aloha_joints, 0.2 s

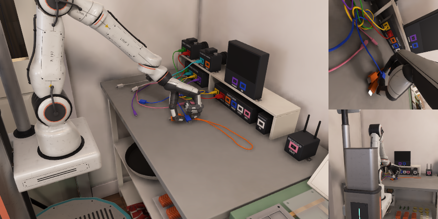R joints -5 6 131 -86 34 60, 566 -82 863, -5 -45 -89, 99 -12 1, 11, tips 24 43 155, 25 89 155, 9 62 105, -14 57 94, -30 55 85. Torso joints 437. Base. Camera 55 -946 1504, 36 78 -51, 91 -42 -1
[-0.079, 0.096, 2.284, -1.497, 0.588, 1.044, 0.08, 0.024, 0.043, 0.155, 0.025, 0.089, 0.155, 0.009, 0.062, 0.105, -0.014, 0.057, 0.094, -0.030, 0.055, 0.085, 0.437, 0.000, 0.000, 0.000]

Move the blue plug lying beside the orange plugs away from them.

[-0.077, 0.099, 2.285, -1.497, 0.589, 1.044, 0.09, 0.025, 0.044, 0.155, 0.024, 0.091, 0.157, 0.009, 0.062, 0.105, -0.014, 0.057, 0.094, -0.030, 0.056, 0.085, 0.436, 0.000, 0.000, 0.000]
